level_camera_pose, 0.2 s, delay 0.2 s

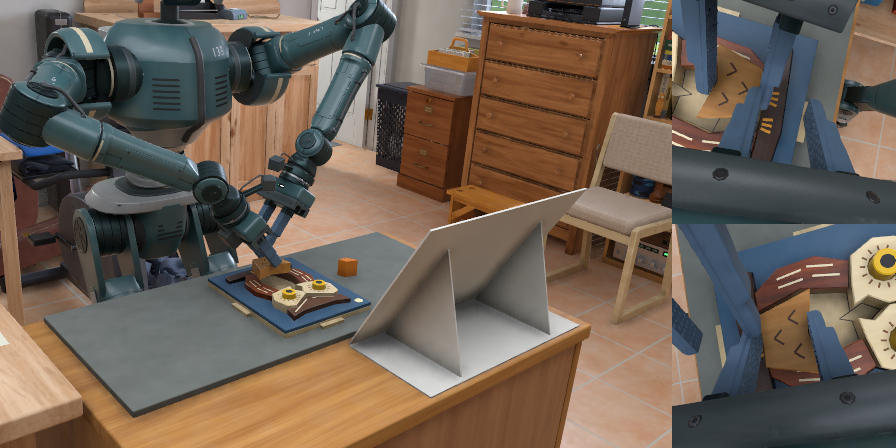R -93 551 1291, 48 79 38, 63 -1 -78, 39. L -109 531 1333, -44 80 -41, -68 0 73, 36. Base. Camera 633, 2 35 94, 100 -7 0
R477638573548579538563499422039 L473633583456580459432500573036 B500500500

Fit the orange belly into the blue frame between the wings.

R478639576547578540565500424029 L472632581456579457432501573037
